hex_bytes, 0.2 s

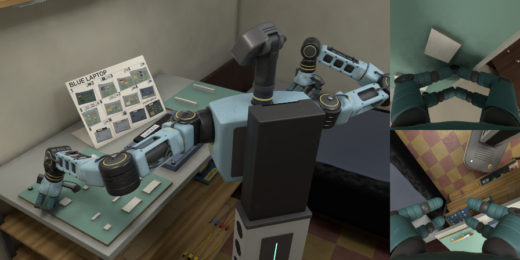R 424 704 1333, 0 100 0, -88 1 -47, 34, tips 19 -25 110, 19 25 109, -19 25 109, -19 -25 110. L -511 903 958, -38 93 1, -3 0 -100, 6, tips 19 10 109, 19 -11 109, -19 -6 107, -19 6 107. Base. Camera 1740, 0 53 85, 100 0 0

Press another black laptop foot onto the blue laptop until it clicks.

800800800800800800B178008008008008008008008008008008008007DB7F479B800800800FFF800800800800800800800800800800800800800800800
